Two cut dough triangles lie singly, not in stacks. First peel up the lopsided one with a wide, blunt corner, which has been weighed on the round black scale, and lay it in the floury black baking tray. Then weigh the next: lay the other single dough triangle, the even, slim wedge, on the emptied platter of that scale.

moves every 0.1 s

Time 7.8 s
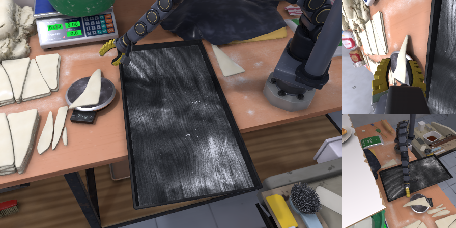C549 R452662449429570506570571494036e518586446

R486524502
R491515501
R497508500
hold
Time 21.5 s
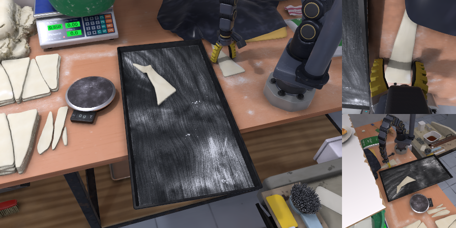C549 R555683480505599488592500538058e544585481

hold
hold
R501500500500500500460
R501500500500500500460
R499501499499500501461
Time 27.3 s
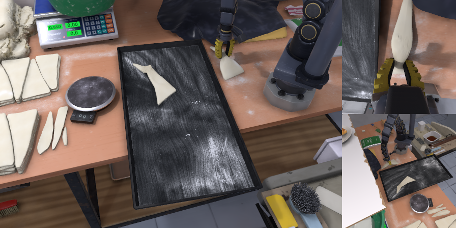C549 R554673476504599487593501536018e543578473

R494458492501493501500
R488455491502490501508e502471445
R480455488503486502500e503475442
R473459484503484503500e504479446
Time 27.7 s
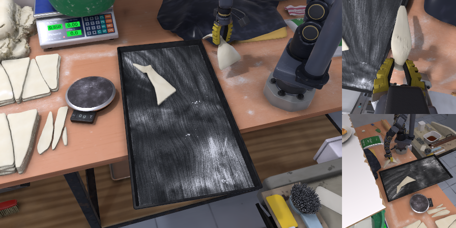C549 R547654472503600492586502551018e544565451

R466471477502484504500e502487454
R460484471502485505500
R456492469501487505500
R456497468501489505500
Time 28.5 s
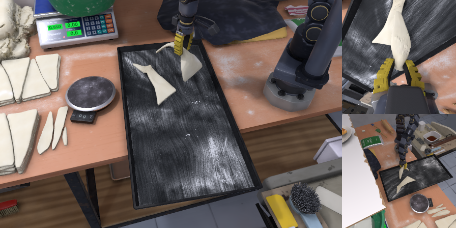C549 R511647445492600495561509579017e541564423

R456500468501489505500e488504491
R456499469502489505500e486504494
R456499469502489505500e485506497
R456500468502489505500e483507500
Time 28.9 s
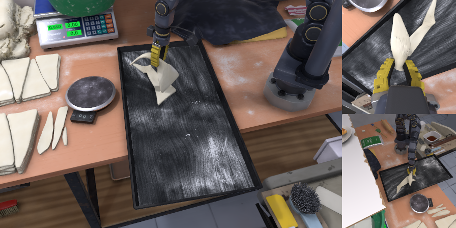C549 R492647431487599497546509588017e535566420

R456500469502489505500e480508503
R455501471501489506500e477511508
R454503478502491506500e475517514
R454505485502493506500
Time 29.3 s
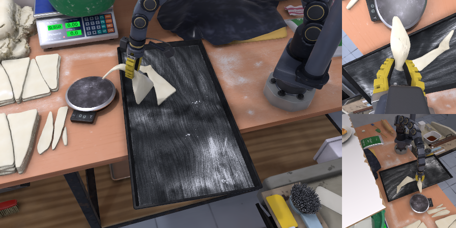C549 R474649419480598498531509595017e526571422

R454510496501496506500
R454515507500498507500
R458518513500500507500
R465520514500501507500
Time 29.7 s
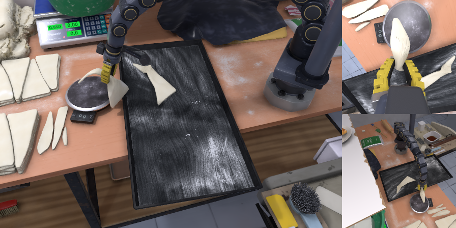C549 R455655420472596497527511596017e513585431

R474518513501501506500
R482515510501500505500
R484517509500500505500
R481518508500500506500
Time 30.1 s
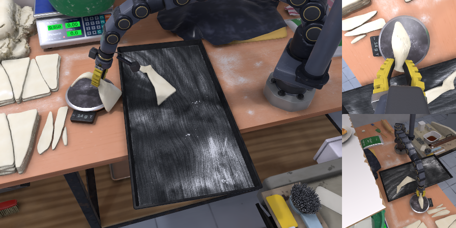C549 R447662423464593497526513596017e509595435

R479519507500501506500
R480520507500501506500
R483518507500500506500
R486515505501500505500
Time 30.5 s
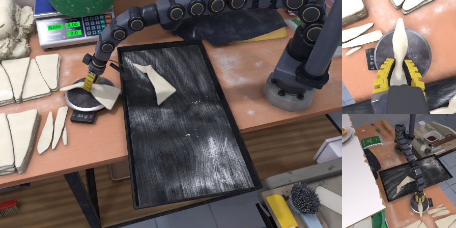C549 R438670426457590497526515595016e505608436

R492510504501500503500
R496503501
hold
hold
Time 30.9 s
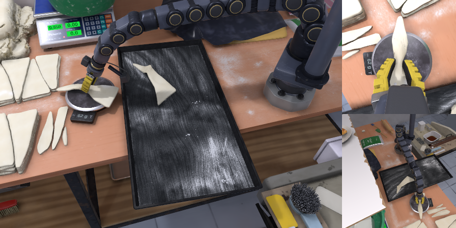C549 R437672426455589498525515596016e505612436

R501501500500500500530
hold
hold
hold
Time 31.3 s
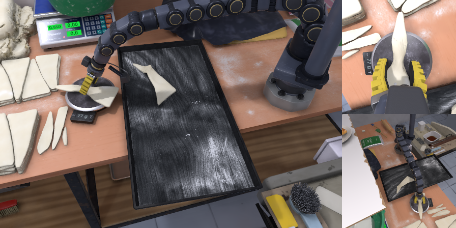C549 R437672426455589498525515596046e505612436

R500498500
R502491500
R504482500500500500506
R509473500500500499500e504464500
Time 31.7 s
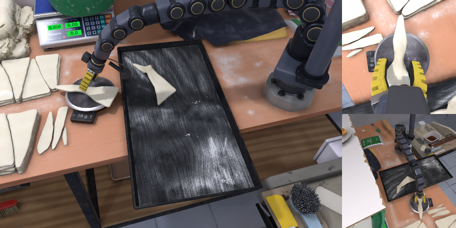C549 R438668426455589498525515596047e506607436

R516469500500500496509
R523465501500500494500
R529465500500500493500
R532466501500500492500
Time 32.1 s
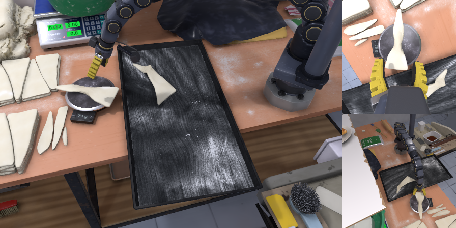C549 R449652427463593498527513595057e511588435

R531467500500499491503
R526474500500499492500
R518480500500500494500
R510489499
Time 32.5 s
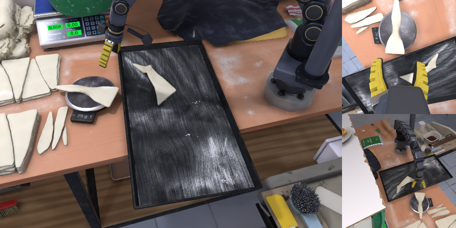C549 R458642428471596499528510596062e517574433

R504497499
hold
hold
hold
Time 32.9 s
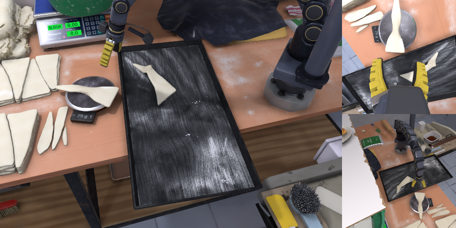C549 R459641428472596499528510596062e517573433

hold
hold
hold
hold
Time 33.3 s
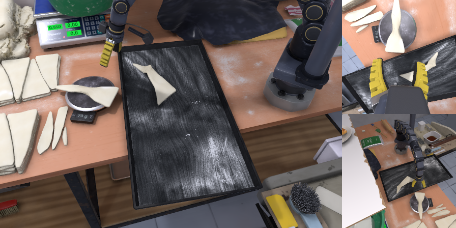C549 R459641428472596499528509596062e517573433

done
